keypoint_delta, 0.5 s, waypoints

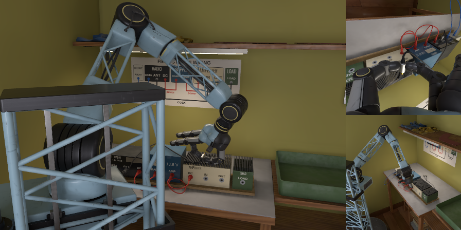R 118 461 1171, -34 84 43, -85 -47 25, 9, tips 0 -19 157, 30 126 155, 0 14 159, -30 126 155. Base. Camera 636, 0 24 97, 100 -1 0

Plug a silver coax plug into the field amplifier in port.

R541614518431471493451472486t500520486i500500500m500466474r500499501 B500500500
